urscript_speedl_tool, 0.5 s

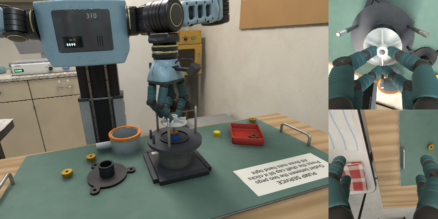R -460 79 424, 0 100 0, 99 0 17, 112, tips 19 -66 131, 19 66 131, -19 66 131, -19 -66 131. L 1 181 488, 0 100 -1, -69 -1 -73, 11, tips 19 12 130, 19 -15 132, -19 -7 130, -19 3 130. Base. Camera 322, -1 33 94, 100 4 0

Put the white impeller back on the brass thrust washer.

speedl(in_tool([0.000, -0.001, 0.000, 0.00, 0.00, 0.00]), a=5) # right
rq_move(0) # right
set_thumb([0.000, 0.000, 0.000]) # right
set_index([0.000, 0.000, 0.000]) # right
set_middle([0.000, 0.000, 0.000]) # right
set_ring([0.000, 0.000, 0.000]) # right
speedl(in_tool([-0.001, 0.001, 0.014, 0.00, 0.00, 0.00]), a=5) # left
rq_move(255) # left
set_thumb([0.000, 0.003, 0.003]) # left
set_index([0.000, 0.000, 0.000]) # left
set_middle([0.000, 0.000, 0.000]) # left
set_ring([0.000, 0.000, 0.000]) # left
set_base([0.000, 0.000, 0.000])
